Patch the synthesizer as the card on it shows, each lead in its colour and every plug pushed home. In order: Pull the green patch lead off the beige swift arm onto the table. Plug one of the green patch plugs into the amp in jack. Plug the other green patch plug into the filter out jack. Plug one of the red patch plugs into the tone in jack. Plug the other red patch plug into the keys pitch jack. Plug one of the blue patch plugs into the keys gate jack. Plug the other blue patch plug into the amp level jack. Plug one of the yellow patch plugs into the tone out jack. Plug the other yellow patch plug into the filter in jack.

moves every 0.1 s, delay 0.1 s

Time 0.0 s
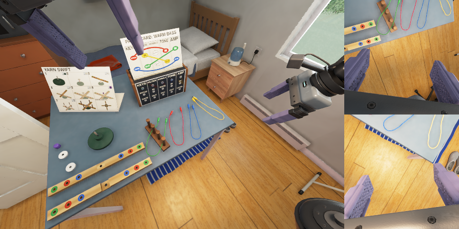C554 R579578312473594523537487592094e642527235 L475526299519596522598480505094e454492208

hold
R500497500 L500497500
R500490500e500491500 L500490500e501491500
R500482500e500482500 L500482500e499482500
R500479500e500478500 L500479500e499478500
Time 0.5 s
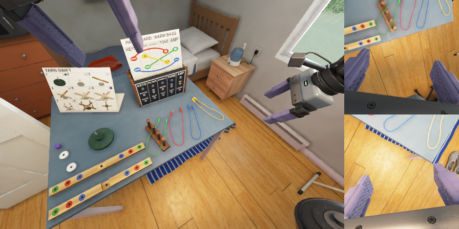C554 R579576312473594523537487592094e642526235 L475524298519596522598480505094e455492208

R500481500e500480500 L500482500e498480500
R500486500e501485501 L500486500e497484500
R500494500e501493501 Le498492500
L500499500
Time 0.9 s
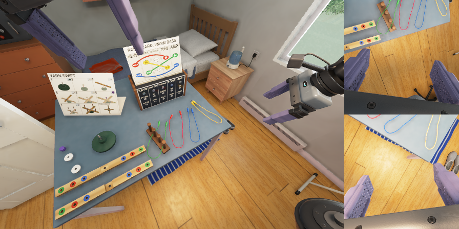C555 R579579312474594524537487592094e641528234 L475527300519596522598480504094e453494209

hold
hold
hold
B500500499
B504503492
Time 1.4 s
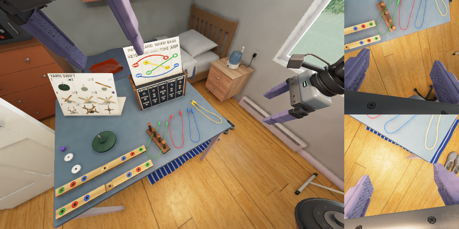C555 R579580312474594524537487592094e641528234 L475528300519596522598480504094e453494210

B510507478
B516512462
B522516448
B526518439
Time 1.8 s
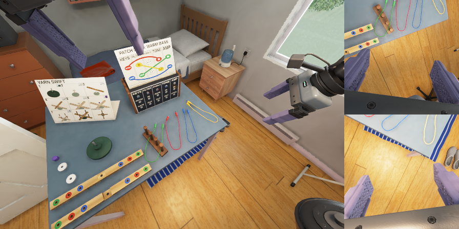C554 R582579316474594524538487592094e643527239 L477527304519596522598480504094e455493212

B529519434
B529520432
B528520435
B525518441
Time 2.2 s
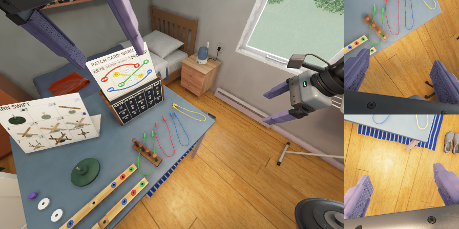C554 R579579312474593524538487592094e641528236 L474527301519596522598480504094e453493208

B521514451
B515510464
B508506480
hold
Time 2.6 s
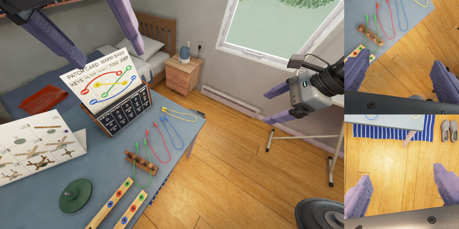C554 R579580310473593524537487592094e641529233 L475528297518596522598480505094e454494206

hold
L500506498500501500460 B500500500
L498515496501503501460
L496527493502505501460
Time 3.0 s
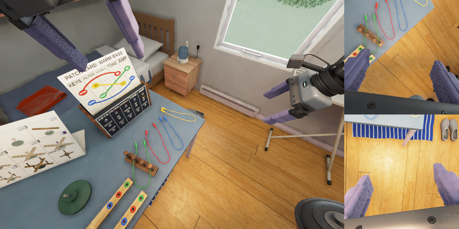C554 R578580310473594523536487592094e641529233 L474530296518596522598480504094e452494206

L496537489503506502500
L495544487503508502500
L495548486503509502460
L495550486504509502460
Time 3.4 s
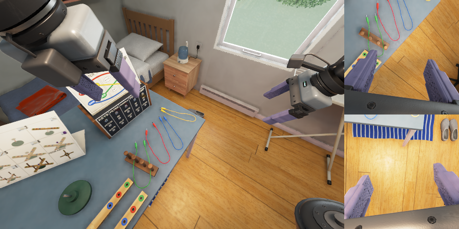C554 R579580310473594523536488592094e641529233 L472548291518595524598483493066e432498203

L494550485504509502471
L494550485503509502500e470516494
L494549486503509502500
L494550486503508502500
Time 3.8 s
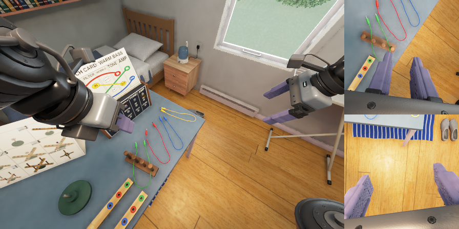C554 R579580310473594523536488592094e641529233 L470570284518594527597487478030e415506201

L495550485503508502500
L495550485504509502500
L494549486504509503500e483516501
L494549486503509503500e486515502
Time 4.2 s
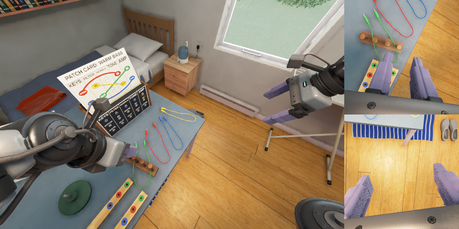C554 R578580310473594523536488592094e641529233 L467593278519593530593492465030e405515201

L494550486503509502500e486518505
L495550486503509502500e486521507
L496550487504508502500e487523510
L498550489505507500500e486527511
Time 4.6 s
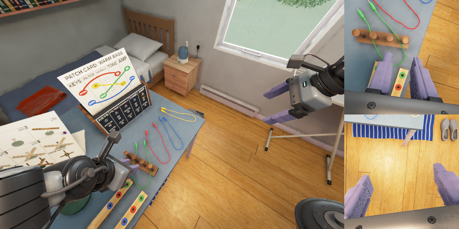C554 R578580310473594523536487592094e641529233 L465615272520592532588498452030e398523203

L500550491506506498500e484532510
L501551493506504497500e482538509
L502550494506504496500e484543508
L503547495506504496500e481550502
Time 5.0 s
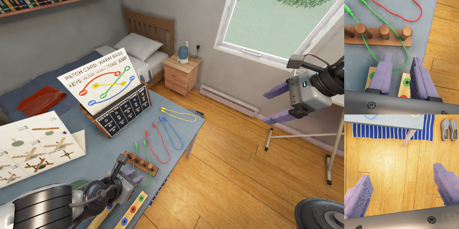C554 R578580310473594523536487592094e641529233 L465638268526589539584500445030e392537208

L502542496506503496500e481555496
L502530497504502497500e486542493
L501518498502501499500e491527493
L500508499
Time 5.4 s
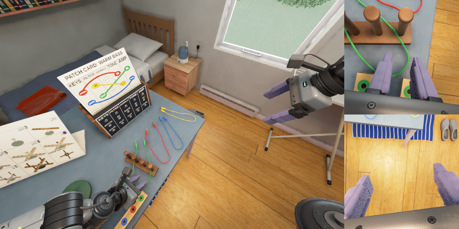C554 R578580310473594523536487592094e641529233 L466654266532584543581500441030e384558208

L500502500501500500500
hold
hold
L502504500500500499490
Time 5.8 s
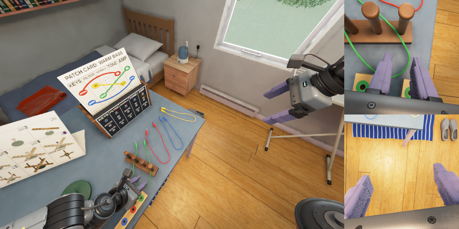C554 R579580310473594523536487592094e641529233 L466656266532584544581500441030e383562207

L505509500500501499500
L509515499501502499500
L511520499502502499500
L509520499502502499500e500524502
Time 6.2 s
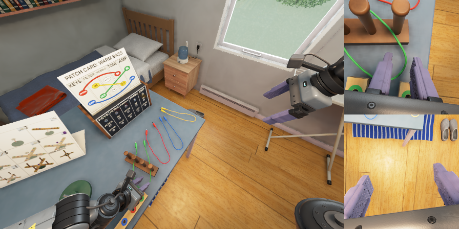C554 R578580310473594523536487592094e641529233 L469661266534583544580500440024e384566208

L507517499501502499500e499525498
L504515500e498520498
L501513500500501500500
L500511500
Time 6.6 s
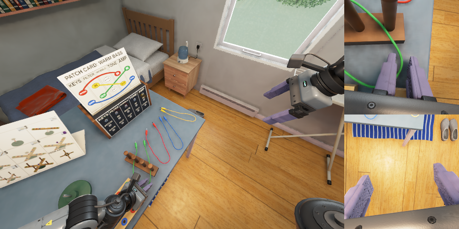C554 R579580310473594523536487592094e641529233 L472668266536582545579500438020e384576209

L500509500500501500500
L501505499
hold
L500500500
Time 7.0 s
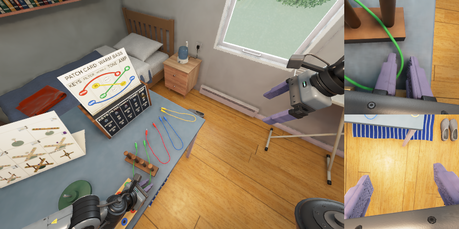C554 R578580310473594523536487592094e641529233 L472672266536582544578500437020e384579209

L500500500500500500480
hold
hold
hold
hold
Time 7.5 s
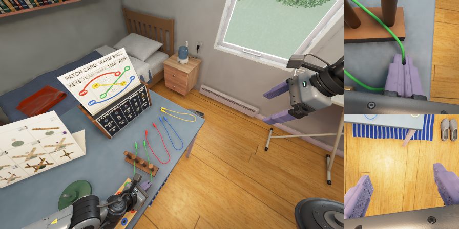C554 R578580310473594523536487592094e641529233 L472672266536582544578500437003e384579209

hold
hold
hold
L499493501
L499485502
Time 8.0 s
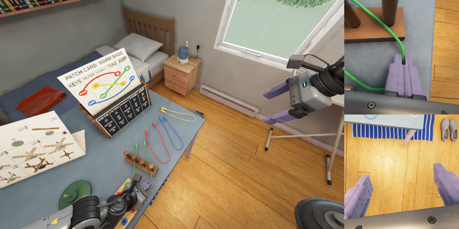C554 R579580310473594523536487592094e641529233 L472672266536582544578500437003e384579209

L498477503499499501500
L497470505
L497466506498499501500
L496466507498499501500e504469504
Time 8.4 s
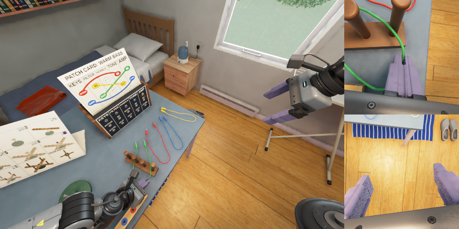C554 R578580310473594523536487592094e641529233 L471660267535583544578500438003e383572208

L496466509499499501500
L495465511501498500500
L494466512501498499500
L494467514501498499500
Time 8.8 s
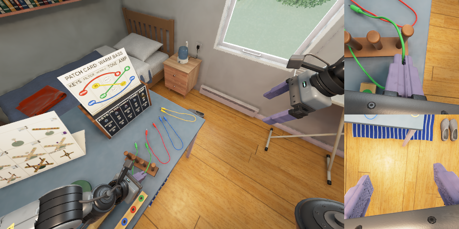C554 R579581310473594523536487592094e641529233 L469645272533583544580500440003e384559208

L493467517501498499500
L493468519501497499500e503480495
L491468523502495499500e503482496
L490469526503493499500e503486498
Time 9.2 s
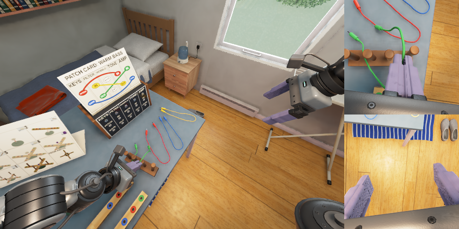C554 R578580310473593523536487592094e641529233 L465630280533582547582500443003e385551205

L488471529504491498500e504486499
L488472530504491498500e505487501
L487473531503491498500e505491504
L487475533503491498500e506493507
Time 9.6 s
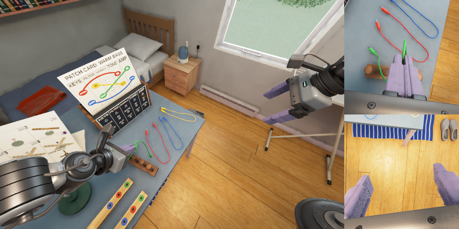C554 R578580310473594523536487592094e641529233 L460616293528578555589500455003e387544205

L486478534504491499500
L486481534504490499500
L485483534504489499500
L484485535504488499500
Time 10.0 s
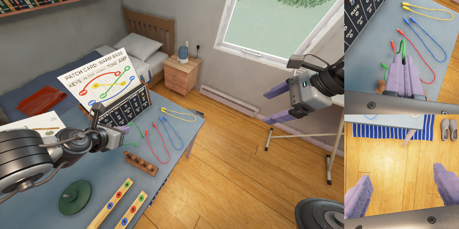C554 R578580310473594523536487592094e641529233 L454607308521575563595500468003e390542209

L485486534503489500500
L486487533503490500500e513493515
L489490525503492499500
L492494516502495500500
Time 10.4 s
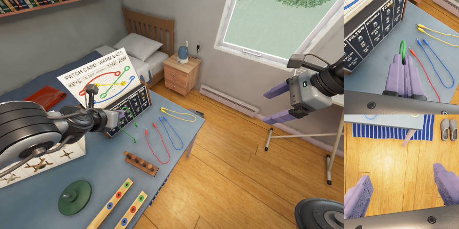C554 R578580310473594523536487592094e641529233 L447601323511572569599500484003e395540215

L496497508501497500500
hold
hold
hold
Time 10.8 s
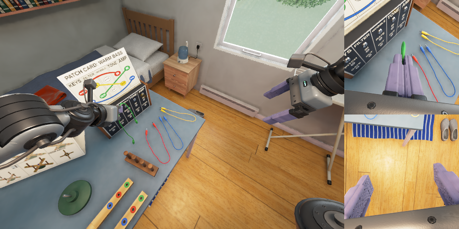C554 R579580310473594523536487592094e641529233 L446600326509571570599500488003e396539217

hold
hold
hold
hold
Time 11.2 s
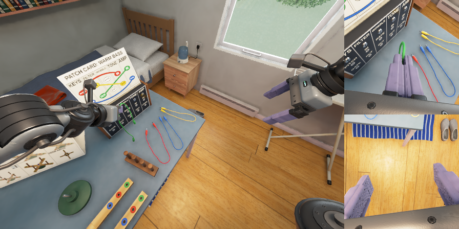C554 R579580310473594523536487592094e641529233 L446600326509571570599500488003e396539217

hold
hold
hold
hold
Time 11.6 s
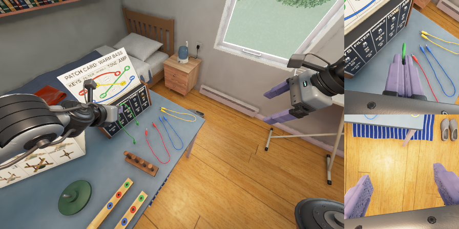C554 R578580310473594523536487592094e641529233 L446600326509571570599500488003e396539217

hold
hold
hold
hold
